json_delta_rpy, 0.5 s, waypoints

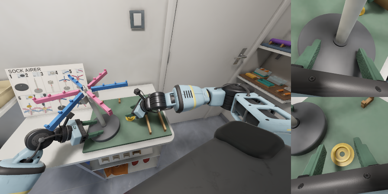R 541 -110 79, 54 52 -66, 69 -72 0, 54. L 529 78 60, 24 -78 -58, -96 -29 0, 70. Base. Head -26 43. Camera 176 -36 526, 66 -32 -68, -43 -90 0

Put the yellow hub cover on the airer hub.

{"right": {"position": {"x": -0.4, "y": 2.5, "z": -40.5}, "rotation": {"roll": 0.0, "pitch": 0.0, "yaw": 0.5}}, "base": {"forward": -0.1, "left": -0.2, "turn_left": 0.0}}
